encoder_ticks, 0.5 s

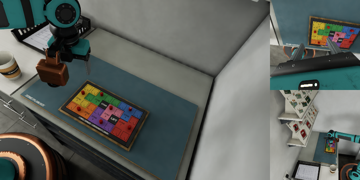R joints 10 -9 111 0 79 135, 551 -85 185, 0 0 -100, 57 -82 0, 77. Camera 375 -462 614, 49 32 -81, 66 -74 11
2160,1943,3307,2047,2942,3586,77

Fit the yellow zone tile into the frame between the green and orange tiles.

done
